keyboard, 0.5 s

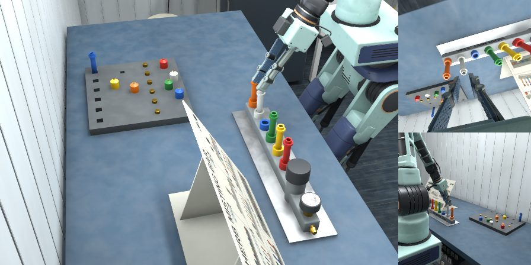R 158 679 1069, -49 87 -10, 20 -1 -98, 27. Base. Camera 834, 0 62 78, 100 1 0

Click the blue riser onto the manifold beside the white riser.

> a101 r6 w57 z3
